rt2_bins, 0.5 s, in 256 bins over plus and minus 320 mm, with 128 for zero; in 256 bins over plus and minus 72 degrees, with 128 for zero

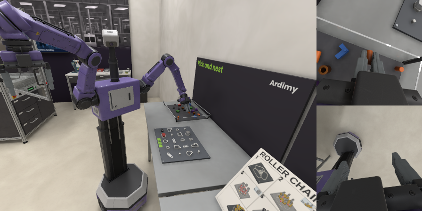R 348 -470 1370, 0 0 -100, 0 -100 0, 94. L 350 542 967, 59 -22 -77, -35 -94 0, 13. Base. Camera 996 -501 1515, -65 65 -39, 70 71 1

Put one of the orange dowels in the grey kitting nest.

0 128 128 128 128 128 128 0 141 90 129 150 188 156 254 128 128 128
